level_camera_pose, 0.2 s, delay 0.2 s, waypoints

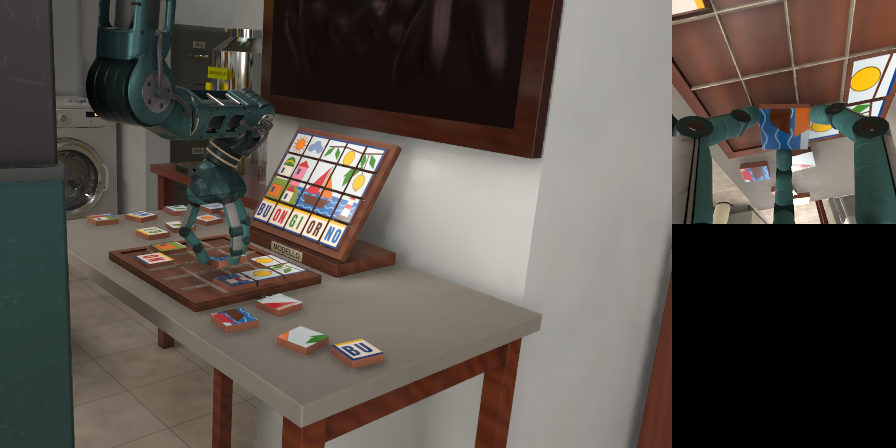R -166 338 1085, 17 98 -9, 99 -17 4, 54, tips 0 -36 152, 33 19 152, -28 16 152. Base. Camera 1195, 2 24 97, 100 -6 0
R458584521517598491599483504054t500500500i500500500m500500500 B500500500

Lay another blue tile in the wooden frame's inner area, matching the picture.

R454585525518598490596485521040t500509498i487493496m508495497
